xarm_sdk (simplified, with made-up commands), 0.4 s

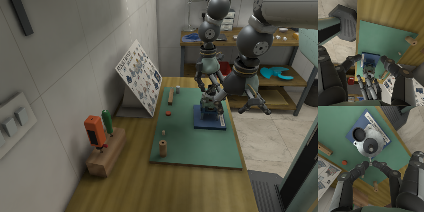R 460 32 1028, -5 2 -100, -81 59 5, 7, tips 0 -14 145, 23 97 134, 0 11 147, -23 98 133. L 383 235 1079, 4 -17 -98, 98 21 0, 46, tips 0 33 145, 23 -102 130, 0 -31 146, -23 -102 130. Base. Camera 489 771 1459, 19 -79 -58, -98 -20 -4
right.set_servo_cartesian([460.0, 32.5, 1028.2, 177.0, -0.7, -125.8])
right.set_gripper_position(44)
right.move_thumb(0.0, -13.5, 144.8)
right.move_index(23.0, 97.0, 134.1)
right.move_middle(0.0, 10.7, 146.7)
right.move_ring(-23.0, 97.9, 133.2)
left.set_servo_cartesian([382.5, 235.3, 1079.0, -180.0, 10.2, 102.0])
left.set_gripper_position(308)
left.move_thumb(0.0, 32.9, 144.8)
left.move_index(23.0, -101.6, 130.2)
left.move_middle(0.0, -30.5, 146.2)
left.move_ring(-23.0, -101.6, 130.2)
base.move(0.0, 0.0, 0.0)

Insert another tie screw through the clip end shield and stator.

right.set_servo_cartesian([460.6, 32.9, 1021.1, 176.8, -0.3, -125.9])
right.set_gripper_position(24)
right.move_thumb(0.0, -13.0, 144.0)
right.move_index(23.0, 99.6, 131.8)
right.move_middle(0.0, 9.3, 146.2)
right.move_ring(-23.0, 97.7, 133.4)
left.set_servo_cartesian([382.8, 235.0, 1079.1, -180.0, 10.1, 102.0])
left.set_gripper_position(310)
left.move_thumb(0.0, 33.6, 144.9)
left.move_index(23.0, -103.1, 129.5)
left.move_middle(0.0, -30.6, 146.4)
left.move_ring(-23.0, -103.1, 129.5)
base.move(-0.1, 0.0, 0.0)
